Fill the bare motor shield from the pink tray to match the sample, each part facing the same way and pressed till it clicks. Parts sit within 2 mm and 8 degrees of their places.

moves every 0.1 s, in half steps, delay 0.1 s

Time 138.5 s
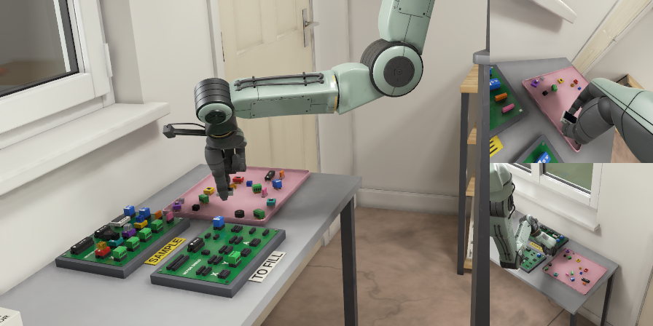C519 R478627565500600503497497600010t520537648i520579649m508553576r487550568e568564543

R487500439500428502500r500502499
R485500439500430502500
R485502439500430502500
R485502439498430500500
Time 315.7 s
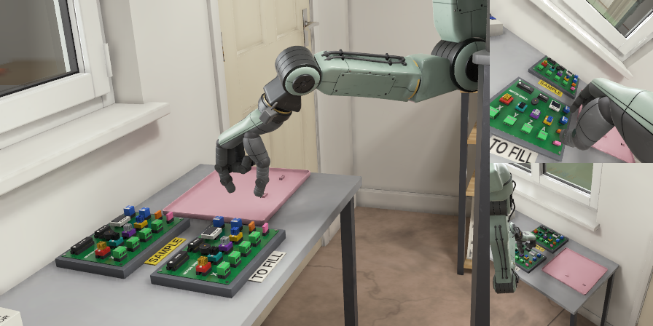C519 R490614536500600500415500553027t519524648i520588650m508552589r487548580e600565549

R496500498t500503500i500497500
R490504495500498500500t500504500i500496500
R476514493t500504500i500496500
R464524490500496500500t500503500i500496500
R457530486500494500500t500503500i500496500
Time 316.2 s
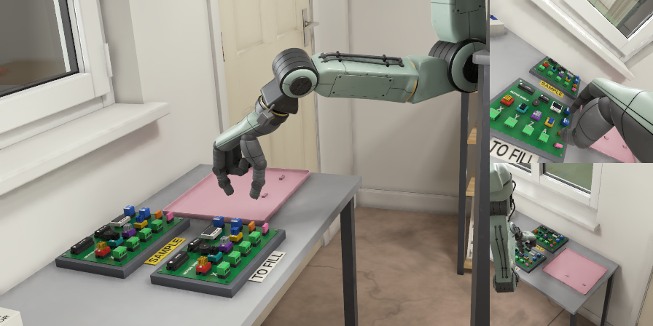C519 R487616535500600500415500552021t520528648i520585650m508552589r487548580e596565548

R453530484500494500500t500503500i500496500
R455528484500496500500t500503500i501496500
R455528486500496500500t500503500i501496500
R453530486500494502500t500503500i501496500
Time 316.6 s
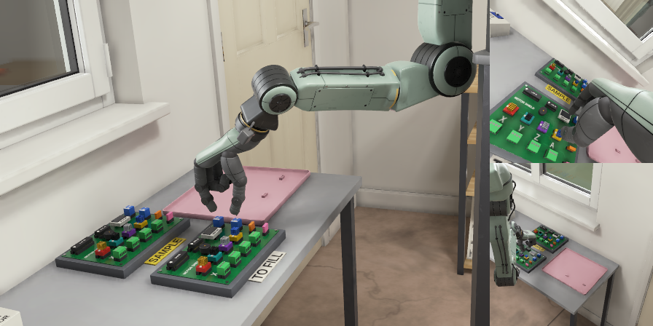C519 R476623531501600500413500549016t520531648i521580650m508552589r487548580e586566545

R455530486500494502500t500503500i500496500
R457526486500496502500t500503500i500496500
R461524486500496502500t500503500i500496500
R471518488498496500500t499503500i500496500
